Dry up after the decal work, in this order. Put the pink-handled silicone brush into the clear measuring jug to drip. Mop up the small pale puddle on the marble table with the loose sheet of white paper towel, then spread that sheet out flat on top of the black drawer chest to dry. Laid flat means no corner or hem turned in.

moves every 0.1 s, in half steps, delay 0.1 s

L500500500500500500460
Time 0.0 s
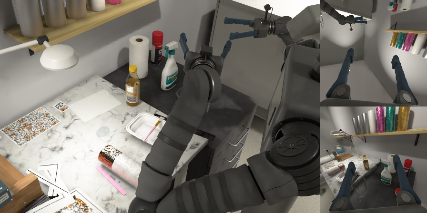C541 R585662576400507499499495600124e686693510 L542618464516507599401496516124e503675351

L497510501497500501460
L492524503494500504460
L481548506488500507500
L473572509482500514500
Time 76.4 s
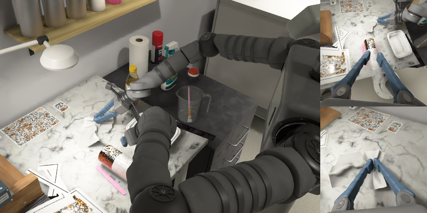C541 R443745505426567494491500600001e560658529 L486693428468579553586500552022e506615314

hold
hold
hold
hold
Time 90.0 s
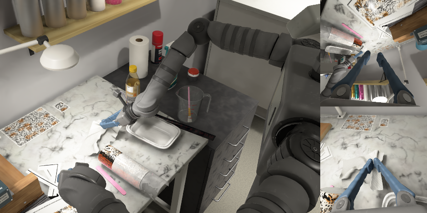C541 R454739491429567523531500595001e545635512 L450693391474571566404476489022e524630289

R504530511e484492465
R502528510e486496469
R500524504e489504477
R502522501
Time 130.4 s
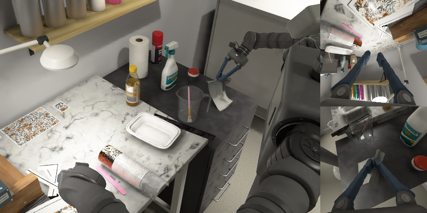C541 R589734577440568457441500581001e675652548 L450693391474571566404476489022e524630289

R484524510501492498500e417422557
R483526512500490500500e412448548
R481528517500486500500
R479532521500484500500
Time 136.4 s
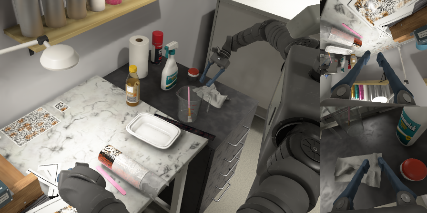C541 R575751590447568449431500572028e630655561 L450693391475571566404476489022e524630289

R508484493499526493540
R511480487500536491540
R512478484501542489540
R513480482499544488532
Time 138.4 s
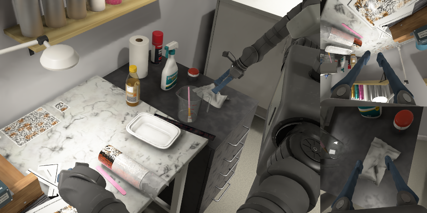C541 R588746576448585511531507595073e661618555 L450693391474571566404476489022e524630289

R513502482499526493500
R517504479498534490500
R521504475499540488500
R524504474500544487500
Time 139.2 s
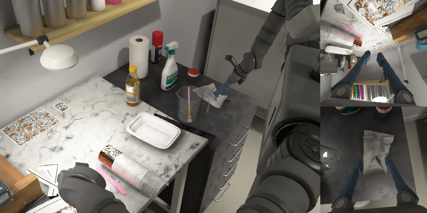C541 R593747569466590528567502574073e640609559 L450693391474571566404476489022e524630289

R512542488
R505548494
R503546499
R502536501500502500500
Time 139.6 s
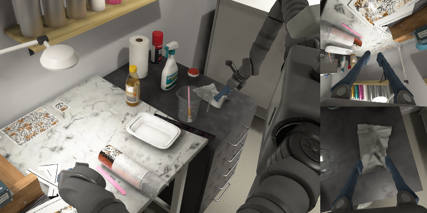C541 R595754568470591530571500570073e639615561 L450693391474571566404476489022e524630289

hold
R500510500
hold
hold
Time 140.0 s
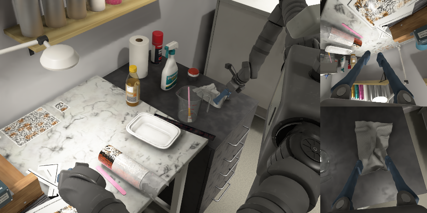C541 R595757568470590531572500569073e642620561 L450693391474571566404476489022e524630289

hold
R498500499500500500496
R498504499
R498510499
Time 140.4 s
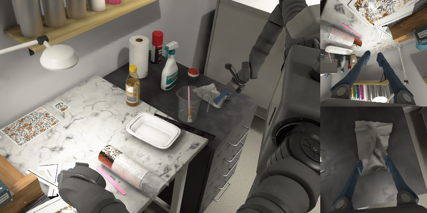C541 R595757568470590531572500569073e642620561 L450693391474571566404476489022e524630289

R500514500
R500516500
R500514500
R500514500
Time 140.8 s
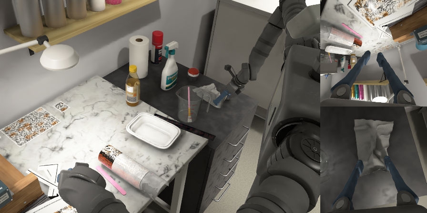C541 R595759568471591531572500569069e643623561 L450693391474571566404476489022e524630289

R498514499
R500500500
hold
hold
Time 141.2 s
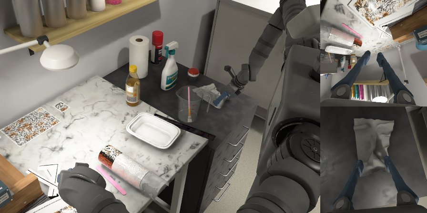C541 R595760567471591531572500569069e643624561 L450693391474571566404476489022e524630289

hold
hold
hold
R500504500
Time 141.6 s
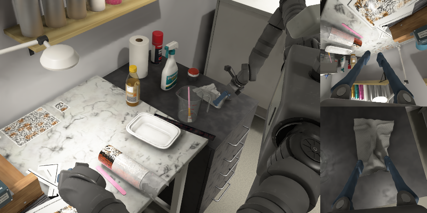C541 R595760568471591531572500569069e643624561 L450693391474571566404476489022e524630289

R500506500500500500511
R503508504
R506508505498500499522
R507508508
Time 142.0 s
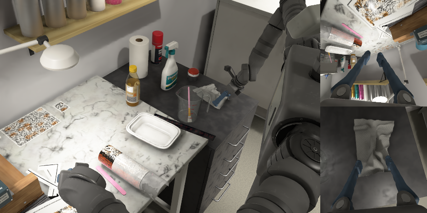C541 R595760568471591531572500569091e643624561 L450693391474571566404476489022e524630289

R512506508500500500512
R511508510
R509506509499500502511
R511508510
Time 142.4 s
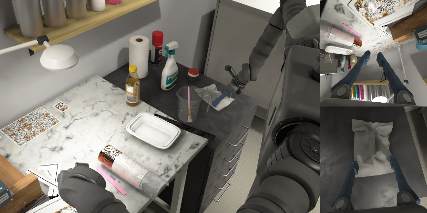C541 R596761569471591531572500569114e644624561 L450693391474571566404476489022e524630289

R509506509
hold
R504506506
hold
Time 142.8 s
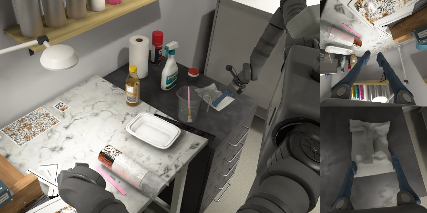C541 R597761570471591530572500569114e644624561 L450693391475571566404476489022e524630289

hold
hold
hold
hold
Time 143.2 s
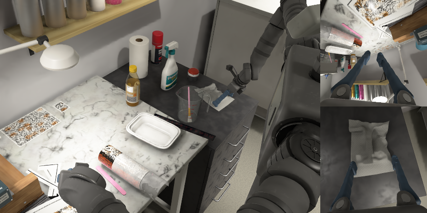C541 R598761570471591530572500569114e644623561 L450693391475571566404476489022e524630289

hold
hold
hold
hold
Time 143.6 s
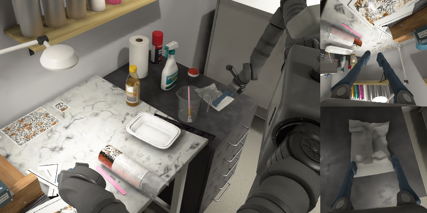C541 R598761570471591530572500569114e644623561 L450693391474571566404476489022e524630289

hold
hold
hold
hold
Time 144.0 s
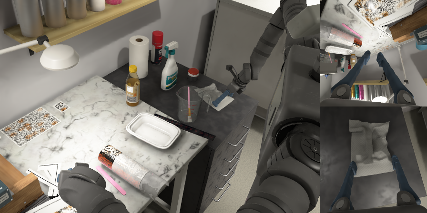C541 R598761570471591530572500569114e644623561 L450693391474571566404476489022e524630289

hold
hold
hold
hold
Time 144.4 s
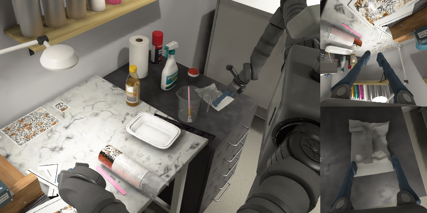C541 R598761570471591530572500569114e644623561 L450693391474571566404476489022e524630289

hold
hold
hold
hold
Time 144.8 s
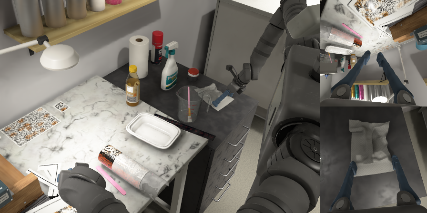C541 R598761570471591530572500570114e644623561 L450693391474571566404476489022e524630289

R499498502
R499490502500500500490
R496474503500500500476
R490460506
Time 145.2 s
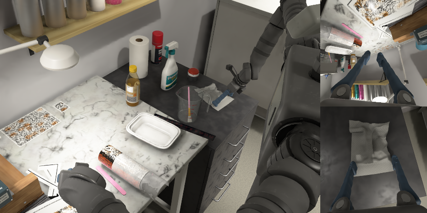C541 R597760570471591530572500570114e643622561 L450693391474571566404476489022e524630289

R475454519
R457460533
R441474544
R433492550
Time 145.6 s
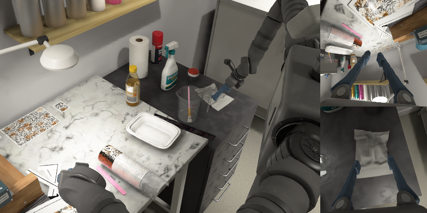C541 R592753574471591530572500570090e637615561 L450693391474571566404476489022e524630289

R447514541
R467532526
R486536511
R496530505
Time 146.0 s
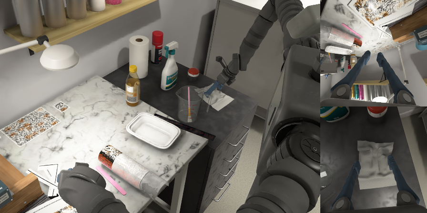C541 R585756580471591530572500570090e632617562 L450693391474571566404476489022e524630289

R498518499
R500510500
hold
hold
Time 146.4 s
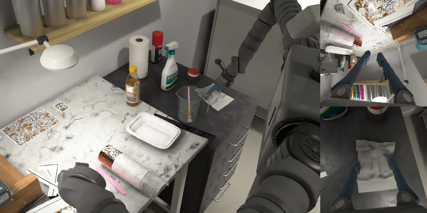C541 R585759580471591530572500570090e633621562 L450693391474571566404476489022e524630289

R500500500
hold
R500502500500500500496
R500506500
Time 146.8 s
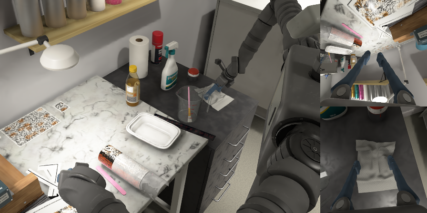C541 R585759580471591530572500570090e633622562 L450693391474571566404476489022e524630289

R500512500
R503514499
R503514499502500501500
R500500500500500500500
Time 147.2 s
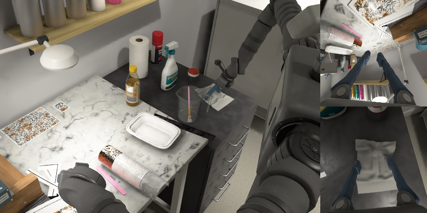C541 R585760580471591530572500570086e633623562 L450693391474571566404476489022e524630289

hold
hold
hold
hold
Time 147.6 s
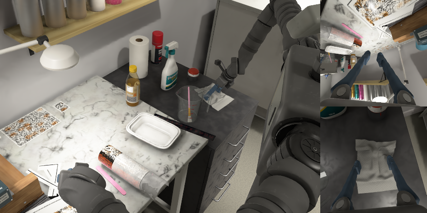C541 R585760580471591530572500570086e633623562 L450693391474571566404476489022e524630289

hold
R500502500
R500504500500498500507
R502506501
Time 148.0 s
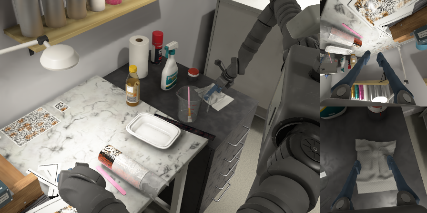C541 R585760580471591530572500570086e633623563 L450693391474571566404476489022e524630289

R503506504500500500516
R506506505
R506506505500500500520
R508504506
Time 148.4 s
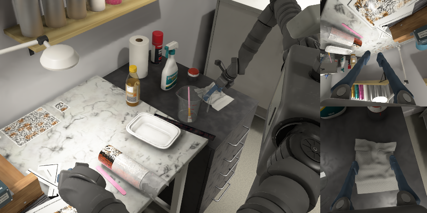C541 R585761580471591530572500570107e633623563 L450693391474571566404476489022e524630289

R505502507
hold
hold
R501494503
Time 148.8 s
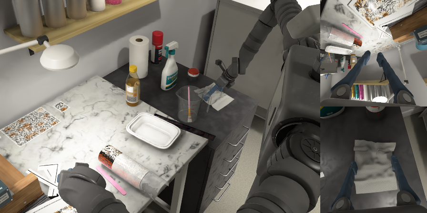C541 R586761581471591530572500570111e634623562 L450693391474571566404476489022e524630289

R501482503
R500460500
R500444500
R500452500
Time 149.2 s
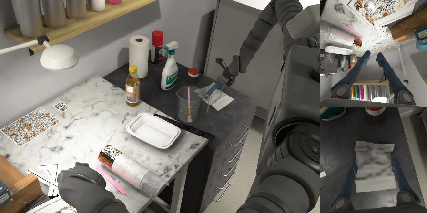C541 R586756581470591530571500570111e634618562 L450693391475571566404476489022e524630289

hold
hold
hold
hold
